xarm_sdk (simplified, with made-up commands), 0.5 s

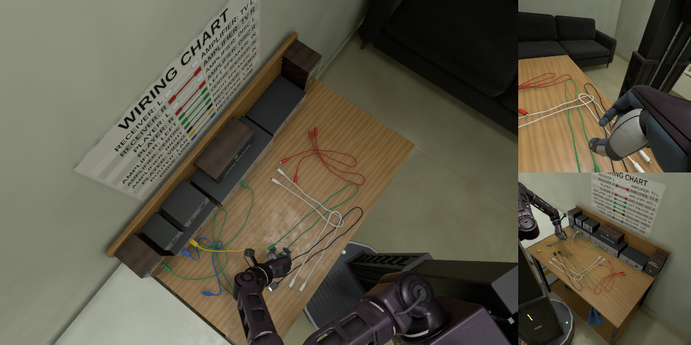R 249 -383 202, -27 -43 -86, -85 53 0, 10, tips 13 23 104, 13 55 106, 5 37 62, -8 34 56, -18 33 50. Base. Camera 305 -406 1240, -12 -21 -97, -86 51 0
arm.set_servo_cartesian([248.6, -383.3, 201.5, 180.0, -30.2, -122.2])
arm.set_gripper_position(103)
arm.move_thumb(12.5, 23.4, 104.4)
arm.move_index(12.9, 55.1, 105.6)
arm.move_middle(5.5, 36.6, 62.4)
arm.move_ring(-8.1, 33.7, 55.5)
arm.move_little(-18.0, 32.7, 50.3)
base.move(0.0, 0.0, 0.0)

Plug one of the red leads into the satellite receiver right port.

arm.set_servo_cartesian([247.9, -382.9, 201.9, 180.0, -30.3, -122.1])
arm.set_gripper_position(102)
arm.move_thumb(12.6, 23.2, 104.7)
arm.move_index(12.8, 55.4, 105.7)
arm.move_middle(4.7, 36.6, 61.9)
arm.move_ring(-8.1, 33.7, 54.7)
arm.move_little(-17.4, 32.7, 50.4)
base.move(-23.3, -31.9, -8.4)
